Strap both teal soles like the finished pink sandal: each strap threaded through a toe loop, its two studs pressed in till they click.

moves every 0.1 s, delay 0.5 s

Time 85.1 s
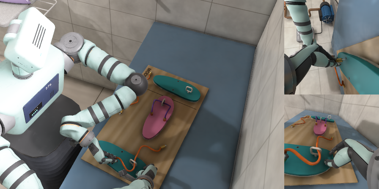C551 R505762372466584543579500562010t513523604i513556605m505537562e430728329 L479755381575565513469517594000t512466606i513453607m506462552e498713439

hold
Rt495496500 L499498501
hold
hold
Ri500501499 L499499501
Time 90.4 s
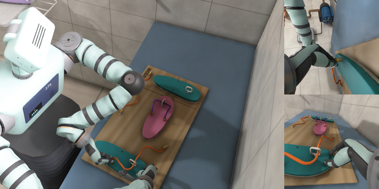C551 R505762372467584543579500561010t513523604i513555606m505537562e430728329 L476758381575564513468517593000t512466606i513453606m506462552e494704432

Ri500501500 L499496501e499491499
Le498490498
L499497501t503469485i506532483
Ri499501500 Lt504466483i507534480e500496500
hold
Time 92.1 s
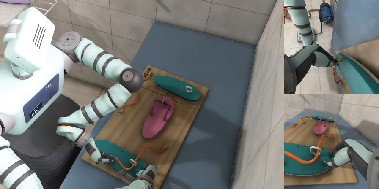C551 R505762372466584543579500562010t513523605i513556605m505537562e430728329 L476756381575565514468517593000t513466606i513453607m506462552e493699431

L498495501t499512498i498491498m500501506
L498490501t499510499
R499501501 L496486502501501501500t500504500i500497500m500500502
R499497502 L495483503501502503500t500500501
R500485503i500500499 L496484504501504507500i500500501
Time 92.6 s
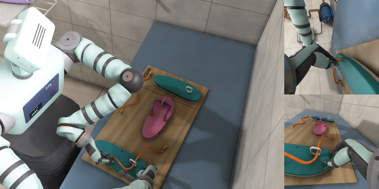C551 R505762372466584543579500562010t513523605i513556605m505537562e430728329 L476757381575565514468517593000t514468605i514451606m506463557e493699431

R502473504t497498500i500499500 L498487505501506510500
R505468508500503499500t502500500 L501490507502508513500t500499500
R507470511499507500500t504501500 L504493507502509514500
R508480511498511500500 L505494506502510514500
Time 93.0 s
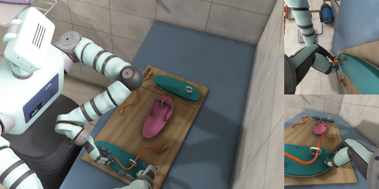C551 R505762372466584543579500562010t512523605i513556605m505537562e430728329 L474752382574566513469516594012t513479604i513444605m506464562e493696431

R507491511498515500500 L505494505502510515500
R506496510499517500500t501501500 L505494505502510515500
R505497509498518499500 L505495505502510514500
R505498509498518499500 L504496507501511510500
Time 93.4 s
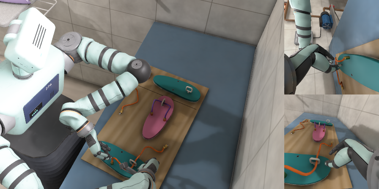C551 R507751374468584544581500559012t510521605i513555605m505537562e431724328 L474748383563577508477508597011t513477605i513444606m506464562e500696441

R505498509498518500500 L503496508500513506500
R505498510498518500500 L501498509498514501500
R505498509498519500500 L499500511497515496500
R505498509498519500500 L499501512496516494500
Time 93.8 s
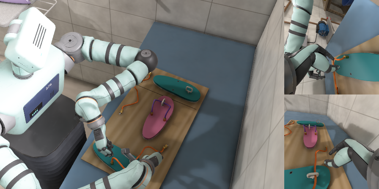C551 R511747379478585547592502539011t512522605i513555605m505537562e431720326 L476746385545589502491502600011t513477605i513444606m506464562e507700458

R505498510498518500500 L499501511496516493500
R505498510498518500500 L499501511496516493500
R505498510498519500500 L499500512496516493500
R505498510497519500500 L500500512496516493500
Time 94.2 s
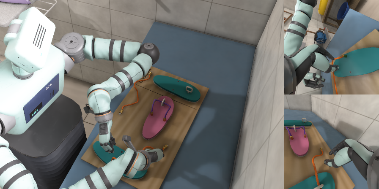C551 R514747383492587548599503511010t513523605i513555605m505537562e429717324 L477745388539592493511503599011t513477605i513444606m506464562e509704471

R506498510497518500500 L499501511496516493500
R506498510498518500500 L498501510496516493500
R505498510498518500500 L497501509496516493500t500499500i500502500
R505500509498517499500e514493519 L496501507496516492500
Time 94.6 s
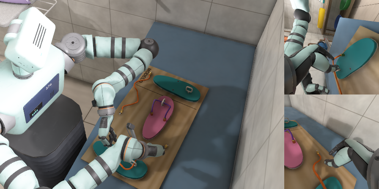C551 R517747387506589546598503483010t513523605i513555605m505537562e432712325 L478746393545586476536507593011t513477605i513444606m506464562e509708483

R504503508498516499500 L494501506496516493500
R503509507499512500500 L494501505496516493500
R503514505499507500500 L494502505496516493500
R501515503 L494506503496515494500
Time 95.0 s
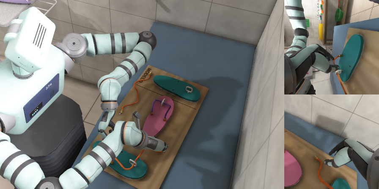C551 R521747391518590539590502456010t513523605i513555605m505537562e437709331 L477746397546579460559507580011t513477605i513444606m506464562e507708495

R499511501500501500500 L495510501496513494500
R499505500 L498519497498509495500
L500527494499505498500
L501527494500502499500
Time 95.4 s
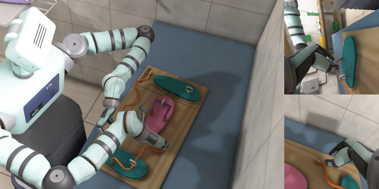C551 R524750394526591532579500438010t513523605i513555605m505537562e442708339 L475747400542571444577504563009t513476605i513446606m506464562e505707503

L501523496500501499500
L500513498
L499505499
L499503499
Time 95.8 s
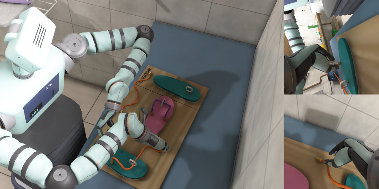C551 R524755395526591531578500437010t513523605i513555605m505537562e443711341 L475754399537565434587500549009t513476605i513446606m506464562e504708505

Li500499500
hold
hold
Lt502500499
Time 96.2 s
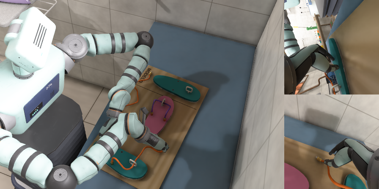C551 R524754395526591531578500437010t513523605i513555605m505537562e443711341 L475762398536564432588500547009t512476605i513446606m506464562e504715503

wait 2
Lt502499500
Li500498500
R499499499
Lt503499500
Lt502499500i500499500
Lt502495499i501505499m500500499
Lt502489497i502511497m500500497
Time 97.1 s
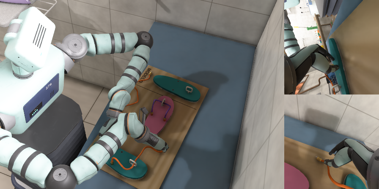C551 R524755395526591531578500437010t513523605i513555605m505537562e443711341 L475762398536564432588500547009t512476604i513446605m506464562e504715503

R500501500 Lt502484495i502516495
R501505501501499500500 L499502500t502488496i503514495m500500497
R502512503502499499500 Lt501495499i502511497m500500497
R503518504502499498500 Lt499513504i500495501m500501503
R504519505501498499500 Li499494502m499500504
R503517505501499499500 Li499494501
R502513503 Lt500508502i500495502
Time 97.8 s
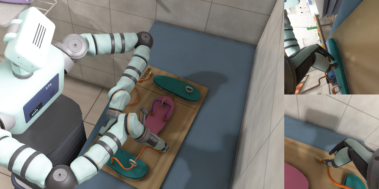C551 R524755395526591531578500437010t513523605i513555605m505537562e443711341 L475762397536564432588500547000t513467602i513448604m506463560e504715503

R500508501 Lm500500501
R499503500 Lt501505501i500496501
Li500495501
hold
